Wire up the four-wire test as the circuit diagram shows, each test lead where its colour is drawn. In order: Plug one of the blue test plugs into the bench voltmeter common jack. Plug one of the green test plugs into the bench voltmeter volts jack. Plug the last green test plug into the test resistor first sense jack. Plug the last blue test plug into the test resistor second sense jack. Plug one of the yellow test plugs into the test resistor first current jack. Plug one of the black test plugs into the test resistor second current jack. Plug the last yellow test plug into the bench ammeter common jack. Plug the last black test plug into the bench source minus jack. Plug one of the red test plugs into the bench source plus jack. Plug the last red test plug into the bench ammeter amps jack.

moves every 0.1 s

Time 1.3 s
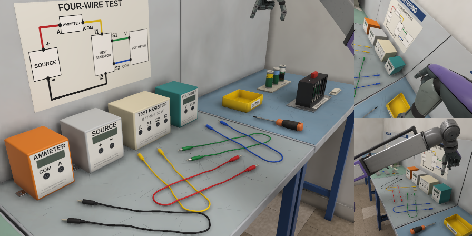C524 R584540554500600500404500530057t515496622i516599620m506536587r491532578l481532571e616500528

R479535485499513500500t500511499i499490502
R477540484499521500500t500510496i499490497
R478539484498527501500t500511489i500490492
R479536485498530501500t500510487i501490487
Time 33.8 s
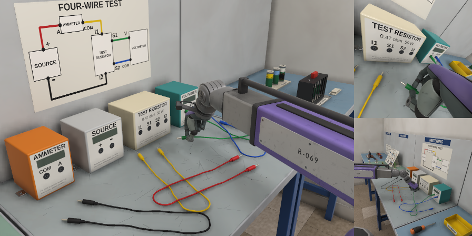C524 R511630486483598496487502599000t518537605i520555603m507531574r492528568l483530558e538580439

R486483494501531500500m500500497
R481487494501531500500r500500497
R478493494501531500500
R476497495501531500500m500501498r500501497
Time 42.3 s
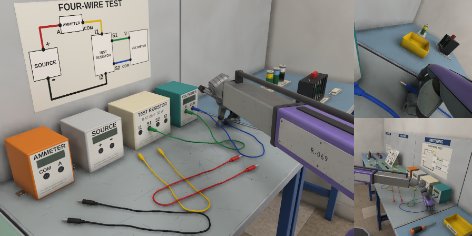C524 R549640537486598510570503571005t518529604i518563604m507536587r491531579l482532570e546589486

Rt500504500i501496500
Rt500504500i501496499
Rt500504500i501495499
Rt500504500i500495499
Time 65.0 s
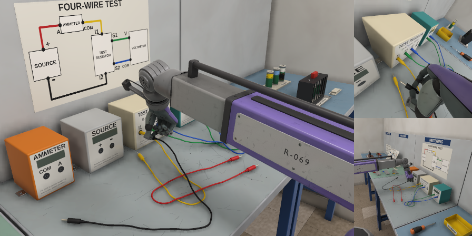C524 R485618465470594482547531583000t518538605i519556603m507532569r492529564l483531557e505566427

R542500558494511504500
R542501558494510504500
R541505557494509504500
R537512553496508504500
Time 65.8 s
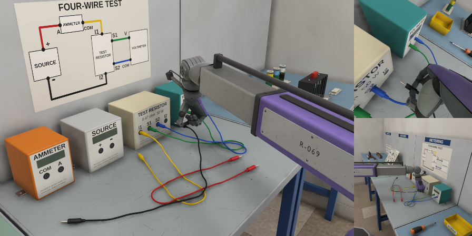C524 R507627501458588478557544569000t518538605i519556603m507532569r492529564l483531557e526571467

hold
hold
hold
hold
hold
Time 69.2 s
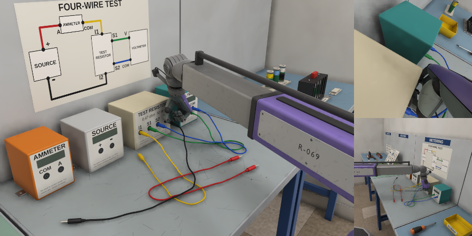C524 R495627511457588481560544566000t514538604i519556604m507532569r492529564l483531557e513572478

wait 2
R495501504t504512493i503487491r500500499
R497501502t501500500i500499500r499500500l499500500
R498501501t500499500i500501500r499500500l499500500
R499501500r500500499l501500500
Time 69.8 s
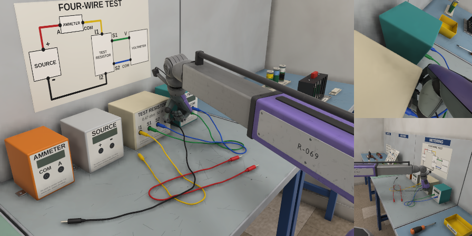C524 R495626511457588481560544567000t513537605i519557604m507532569r492529564l482531556e514572477

R500501499t501499499i500501500r501500500l501500500
R500501499
Rt501495501i499505501m500500501r500500501l500500501
Rt502491500i498509502m500500503r499501507l500499505
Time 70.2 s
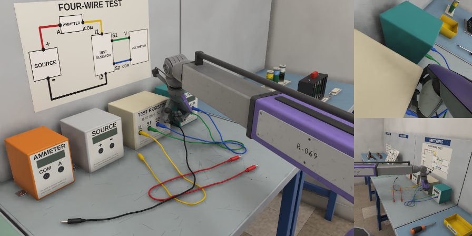C524 R495627511457588481560544567000t514535604i519559604m507532570r493529564l483531556e514572477

Rt502487499i498513501m500502511r499500506l500500509
Rt503493499i499508500m500501508l500501510
Rt502498500i500502500m500502511r499501507
R502499499m499503508r499502506
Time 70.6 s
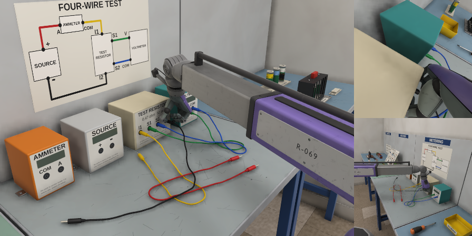C524 R495627511457588480560544567011t517525604i517570605m507533579r492529572l482531566e514572477

Rm499503507
Rt500501500m500501503r500501503l500501502
Rm500501502l500501502
Rl500501502
Rl500500502
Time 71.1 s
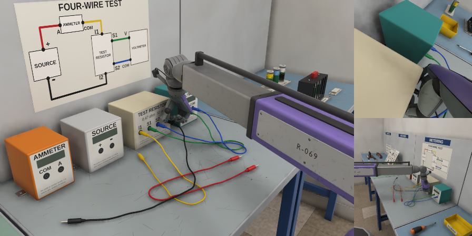C524 R495627511457588480560544567011t517527604i518569606m506536586r491531578l482533569e514572477

R503496499t500497500i499503500
R508490498t500495500i499505499
R509484491501500499500
R506478480503501497500
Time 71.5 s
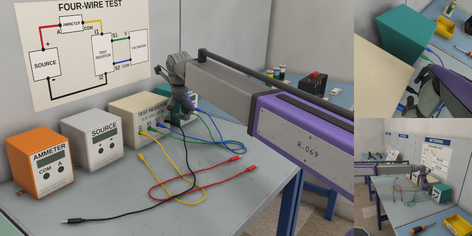C524 R497624510458589481560543567017t517523604i517573605m506536587r491531578l482532570e516569476

R496479468506503495500
R484485458509505494500
R476492452510506493500
R473496450511506492500
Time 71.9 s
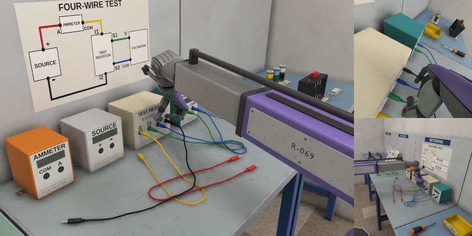C524 R491618493465594495568529567018t517522604i517574605m506536587r491531578l482532570e508566457

R472501450510506491500
R473506451510507491500
R475511455509506492500
R478517461508505493500
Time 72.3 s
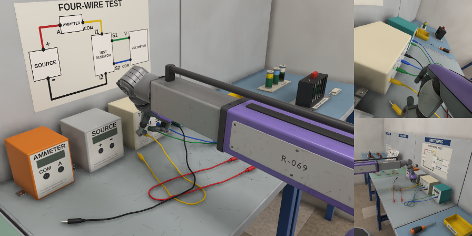C524 R481621476477597510576511563018t517522604i517574605m506536587r491531578l482532570e492570434

R484520470505504495500
R489519480503502498500
R495513489
hold
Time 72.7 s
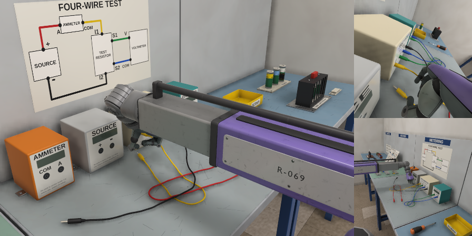C524 R476628469481597515578506562018t517522604i517574605m506536587r491531578l482532570e486578425

R500501499
hold
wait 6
R499505503t500503499i500497500
R497511506500501499500t500505499i500496500
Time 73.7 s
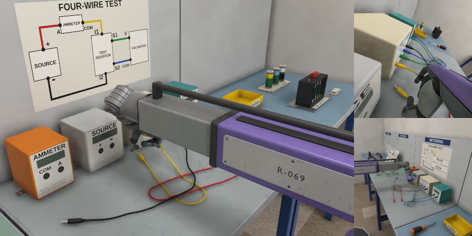C524 R476629469480597514578507562017t517522604i517574605m506536587r491531578l482532570e485579425

R495519508500502499500i500496501
R494522508500502500500t500504500i500496500
R496521506i500495500
R499517503500501500500i501495499
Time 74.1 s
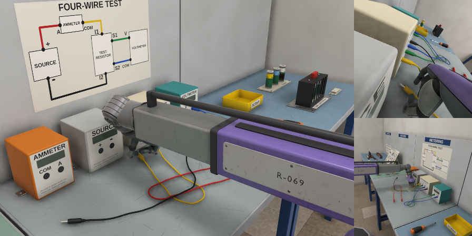C524 R474637472481597515580506560010t517527604i517569605m506536587r491531578l482532570e482586428

R500512500t501502500i501495499
R500510499t501502500i501495499
Rt500503500i500495499
R501502500i500496499
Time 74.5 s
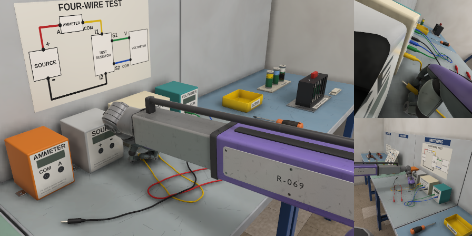C524 R474641472482597515580505560005t518530604i518564604m506536587r491531578l482532570e482589429

Rt499503500i500496500
Rt500503500i501496500
Rt500503500
Rt500503500i500496500
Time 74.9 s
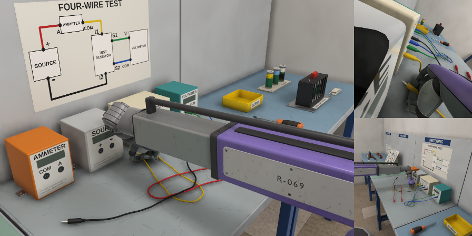C524 R474641472482597515580506560000t517533604i519560604m506536587r491531578l482532570e482590429

Rt500501500i500496499
Rt501504498i501496498m500500499r500500499
Rt502514492i503487492m500498496r500499496l501500498
R500500500t503523485i505480484l502499496
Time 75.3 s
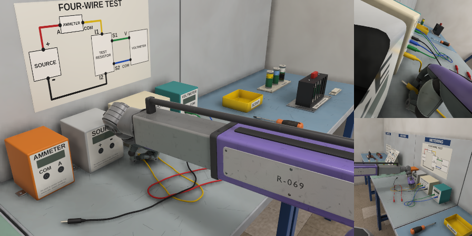C524 R474641472482597515580506560000t518535603i519557603m506536586r491531578l482532570e482590429

Rt503524484i505479483m500498496r500499496
Rt503524484m500498496r500499496l502499496
R501496500t503524483m500498496r500499496l501499496
R502492499i505480484m500499496r500499496l501499496
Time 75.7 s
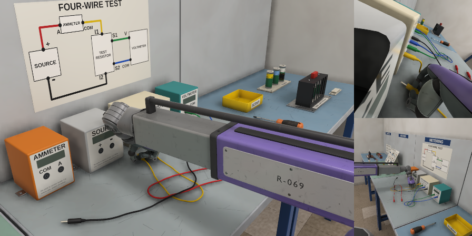C524 R474641472482597515580506560000t517537604i520555602m506533580r492530573l483531564e482589429

R503483498t504523483i505481484m500499496r500499496l501499496
R505475496t503519487i504484488m500499496r500499496l501500496
R503462491500498500500t503515490i503487491m500499496r500499496l501500496
R499453486500497500500t502512492i502489493m500499496r500499496
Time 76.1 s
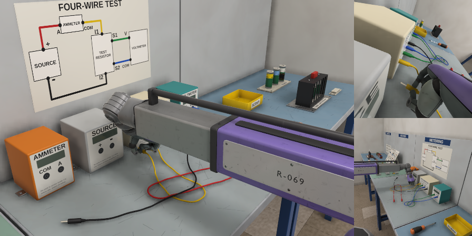C524 R475632471482597515580506560000t517537605i519556603m507532576r492529569l484530559e483581427

R487458475501496499500m500499496r500500496l500500498
R475471463501495499500t502511493i502490494m500500497r500500496l500501499
R468484454501494499500t502510494m500501499r500501498l500501501
R467492452501494499500m500501502l500501504
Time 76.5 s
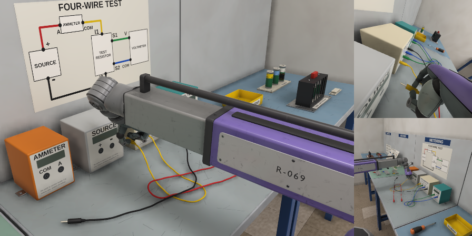C524 R466619458482597515575504566000t516537605i519556603m507532572r492528566l484531557e477571415

R468496450501494499500i502491494m500501503r500501501l500500505
R468498450501494500500m500501504r500501501
R468499449501494500500m500501503r500501501l500500504
R468500449500494500500m500501503r499500501
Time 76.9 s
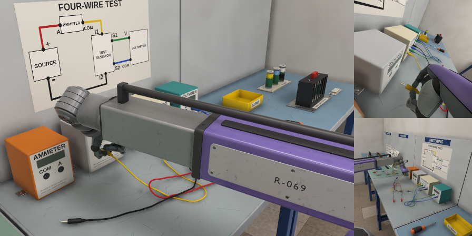C524 R453618438482597515570502571000t516537605i519556603m507533576r492530568l483531561e468571397

R468502449500494499500
R469505451500494500500m500500502r500500501l501500502
R469511455501495500500
R472517462500496500500
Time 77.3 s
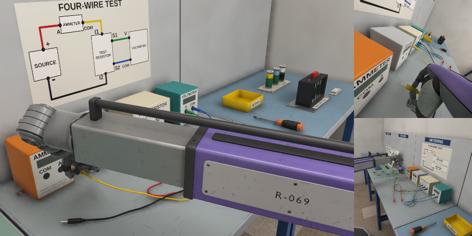C524 R440620419481597515564501577000t516537605i519556603m507533578r492530570l483531563e458573380

R476519477
R482516493
R490509502
hold
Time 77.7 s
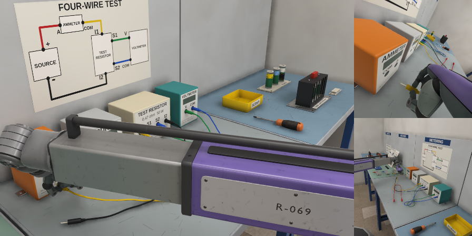C524 R431627414481597514563501578000t516537605i519556603m507533578r492530571l483531563e450579375

hold
R501499500
hold
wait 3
R498498503501501500500
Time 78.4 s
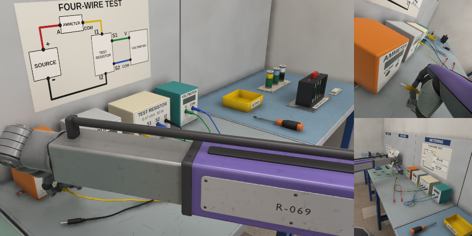C524 R431627414481597514563501578000t516537605i519556603m507533578r492530571l483531563e450579375

R495498506501502500500
R491498508501504500500
R490499510500505500500
R490499509500504500500
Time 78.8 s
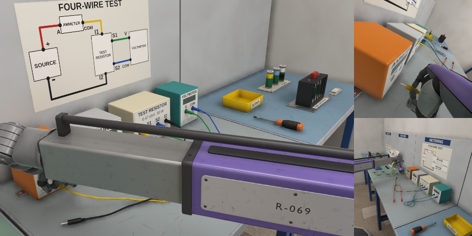C524 R427627417482597516567500574000t516537605i519556603m507533578r492530571l483531563e445579378

R492498508500503500500
R494498506
R496499506
R497499505
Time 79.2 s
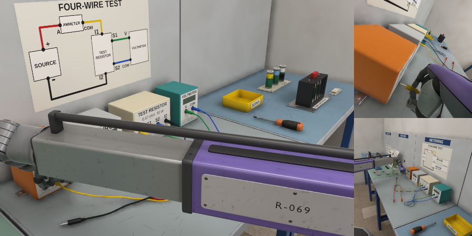C524 R425627420483597516568500573000t516537605i519556603m507533578r492530571l483531563e441579381

R496499504
R496499504
R497499504
hold
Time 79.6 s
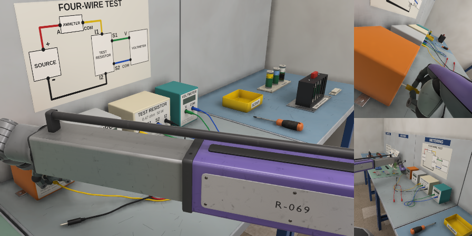C524 R423627421483597516568500573000t516537605i519556603m507533578r492530571l483531563e440579382

hold
hold
R498499502
R495499504501500501500
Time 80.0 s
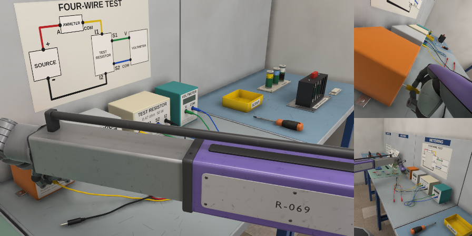C524 R423627422483597517568500573000t516537605i519556603m507533578r492530571l483531563e439579382

R494499506
R493499506501500501500
R493500506
R492500507501500501500
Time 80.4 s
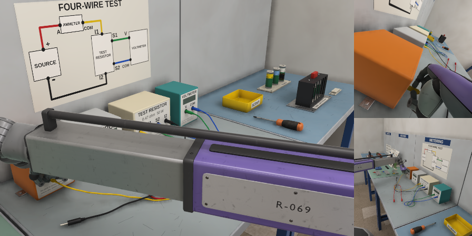C524 R421627423482597518568500573000t515537604i519556603m507533578r492530571l483531563e437579384

R491500508
R491500508t504511493i502489494
hold
Rt505512492i502488492r499500498
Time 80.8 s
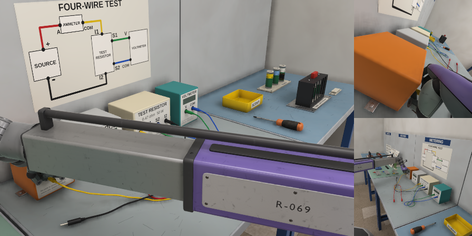C524 R418627425481596519568499573000t515537604i520556604m507533578r492530571l483531563e435579385

hold
Rt505514491i502487491m500500499
hold
Rt503508496i501493496r500500499l501500500
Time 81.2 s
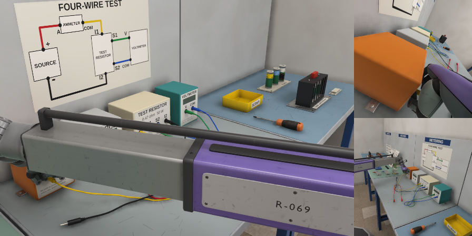C524 R418627425481596519568499573000t514537604i519556604m507533577r492530570l483530563e435579385

R500500501t501500500i501500500m500500501r501500500l501500500
R501500501t500499500m500500501r501500500l500500501
R501501500i500501500r499500500l500500501
Rt500498500i500501500r499500500
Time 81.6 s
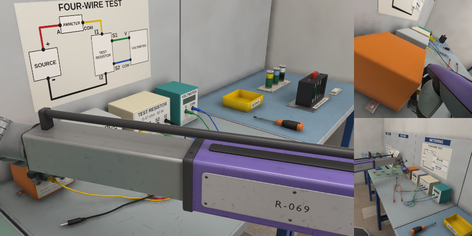C524 R418627425481596519568499573000t514536604i520557604m507533578r492530571l483530563e435579385

R501500500i500502501
Rt500494500i499506501
Rt502490500i499511502m500501504r500501503l500501502
Rt503492500i498510501m500502506r500500504l500502504
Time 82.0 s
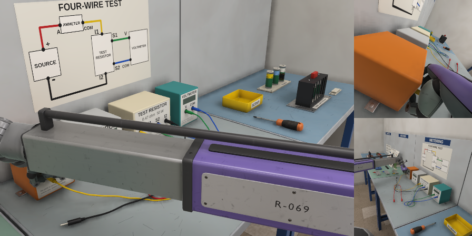C524 R418627425481596519568499573005t515529604i519565605m507534580r492530572l482531564e435579385

Rt502498500i498504501m500502507r500500505l500502504
Rt502502500i499500500m500502505r500501503l500501504
Rr500501503
Rl500500504
R503499499499500500500i500499500l500500502
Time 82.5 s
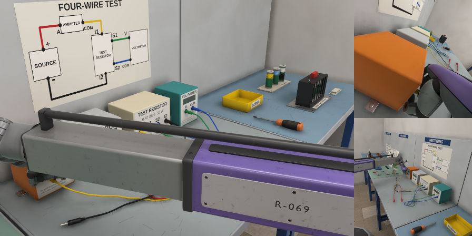C524 R418627425481596518568499573007t518529604i518567605m507536586r492531578l482532569e435579385

R508500494498499498500l500500502
R515500490496498496500
R518500487495497495500
R518500487495497496500
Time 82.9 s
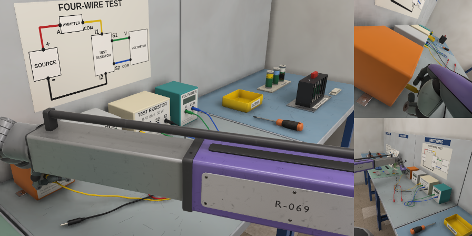C524 R423627421485598514567500575006t518529604i518566605m507536586r492531578l482532570e439579383

R512500491497498497500
hold
hold
hold
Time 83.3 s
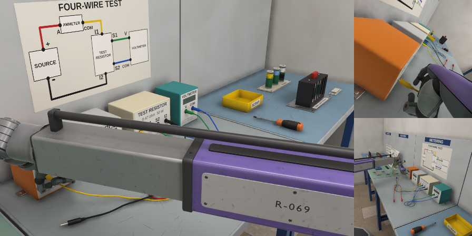C524 R426628419487599511565500576006t518529604i518566605m507536586r492531578l482532570e441578382

Rt500503500i500496499
Rt500504500i501495499
Rt500504500i501495499
Rt500503500i501495499
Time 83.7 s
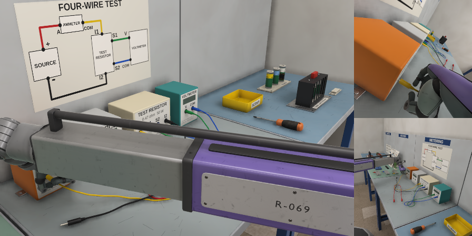C524 R426628419487599511565500576001t518533604i519562605m507536586r492531578l482532570e441578382

Ri500495499
Rt500502500i500495499
Rt500503500i501495499
Rt500503500i501498500
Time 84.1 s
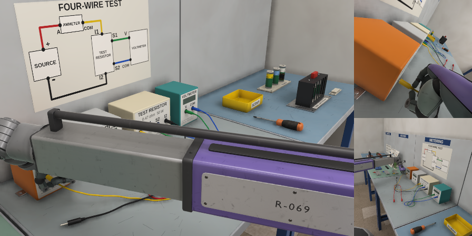C524 R426628419487599511565500576000t518536604i519557604m507536586r492531578l482532570e441578382

Rt500504500i500501500
Rt500504499
hold
Rt500499499i500499499
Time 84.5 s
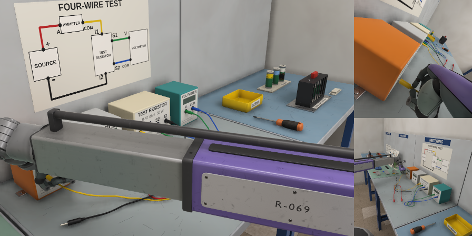C524 R426628419487599511565500576000t518539604i519558604m507536586r492531578l482532570e441578382

Rt501507494i502490494m500499498r500500497l501500499
Rt503516488i504483487m500498496r500499496l501499497
Rt503522484i504480483m500498496r500499496l502499496
Ri504481484m500498496r500499496l502499496
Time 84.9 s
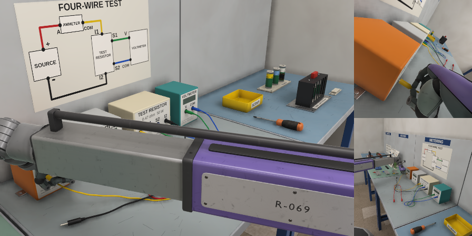C524 R426628419487599511565500576000t518540603i520553602m507534583r492530575l482531568e441578382

Rt504522483m500498496r500499496l502500496
Rt504522482i505481483m500499496r500499496l501499496
R500499501t504523481m500499496r500499496l501499496
R498499503m500499496r500499496l501500496
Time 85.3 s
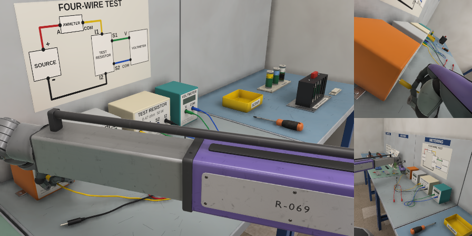C524 R426628419487599511565500576000t517541604i520554602m507533579r492529572l484530563e441578382

R496499504i505480482m500499496r500499496
R495499505m500499496r500499496
R493499506m500499496r500499496l500500498
R492499506
